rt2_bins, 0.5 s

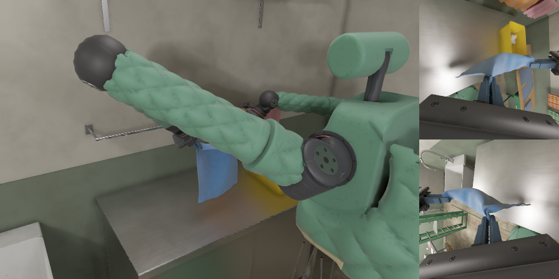R 632 -65 400, 20 61 -77, 29 -78 -55, 4. L 666 142 395, 8 -66 -74, -49 -68 55, 3. Base. Camera -270 881 948, 70 -59 -40, -64 -77 3

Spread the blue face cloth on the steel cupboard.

0 157 122 123 128 122 127 255 149 120 125 103 87 150 255 128 128 128
